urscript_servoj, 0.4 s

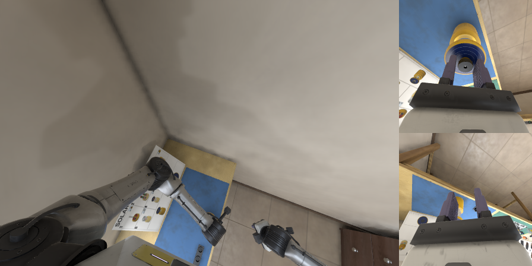R joints 17 62 -84 122 26 -63 -56, 188 -285 209, -1 1 -100, -76 -65 0, 36. L joints 34 2 -116 95 31 -78 -104, 129 -73 161, -1 0 -100, -61 -79 1, 37. Torso joints 689. Base. Camera 216 21 1014, 39 15 -91, 35 -94 0
servoj([0.2966, 1.0864, -1.4579, 2.1301, 0.4574, -1.1001, -0.9835]) # right
rq_move(158) # right
servoj([0.5999, 0.0378, -2.0285, 1.6548, 0.5328, -1.3567, -1.8133]) # left
rq_move(155) # left
set_torso([0.689])
set_base([0.000, 0.000, 0.0000])

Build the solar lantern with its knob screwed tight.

servoj([0.3939, 0.1110, -1.7851, 1.6555, 0.3633, -1.4636, -1.1635]) # left
